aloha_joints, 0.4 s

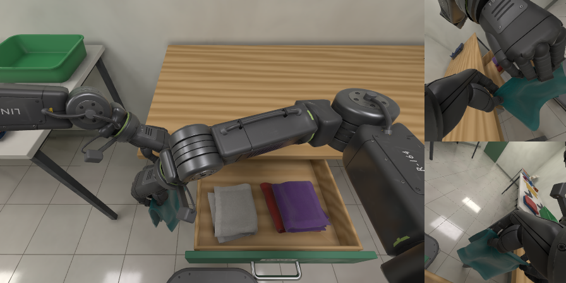R joints 80 14 -90 126 64 -61 29, 286 123 902, 0 0 -100, 6 100 0, 2, tips 14 34 104, 18 49 107, 1 46 106, -10 40 103, -23 40 92. L joints 118 56 -131 126 -64 35 143, 388 125 902, 0 -1 -100, -8 100 -1, 4, tips 16 -34 103, 19 -50 107, 8 -50 106, -10 -40 102, -23 -41 92. Torso joints 656. Base. Head 0 52. Camera 129 1 1319, 61 0 -79, 0 -100 0
[2.060, 0.979, -2.279, 2.203, -1.119, 0.603, 2.504, 0.04, 0.016, -0.034, 0.103, 0.019, -0.050, 0.107, 0.008, -0.050, 0.106, -0.010, -0.040, 0.102, -0.023, -0.041, 0.092, 1.403, 0.245, -1.567, 2.198, 1.118, -1.059, 0.507, 0.02, 0.014, 0.034, 0.104, 0.018, 0.049, 0.107, 0.001, 0.046, 0.106, -0.010, 0.040, 0.103, -0.023, 0.040, 0.092, 0.656, 0.000, 0.000, 0.000, 0.001, 0.909]

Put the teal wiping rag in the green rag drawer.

[1.989, 0.973, -2.261, 2.190, -1.179, 0.580, 2.520, 0.00, 0.019, -0.070, 0.080, 0.016, -0.022, 0.093, 0.004, -0.034, 0.098, -0.010, -0.040, 0.102, -0.023, -0.041, 0.092, 1.365, 0.251, -1.604, 2.192, 1.062, -1.039, 0.505, 0.00, 0.019, 0.071, 0.080, 0.015, 0.022, 0.093, 0.004, 0.032, 0.098, -0.009, 0.034, 0.100, -0.023, 0.040, 0.092, 0.656, 0.000, 0.000, 0.000, 0.003, 0.909]
